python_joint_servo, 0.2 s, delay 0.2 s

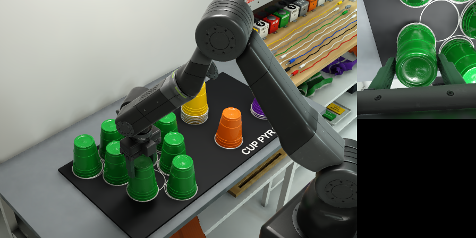R joints -29 50 86 0 44 28, 541 190 147, 0 0 -100, 0 -100 0, 67. Torso joints 533. Base. Camera -198 806 1143, 53 -55 -65, -70 -71 2
arm.servo_j([-0.500, 0.878, 1.501, 0.006, 0.763, 0.493])
arm.gripper.move(0.067)
torso.move(0.533)
base.move(0.000, 0.000, 0.000)

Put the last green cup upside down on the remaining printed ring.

arm.servo_j([-0.377, 0.904, 1.448, 0.006, 0.793, 0.371])
arm.gripper.move(0.064)
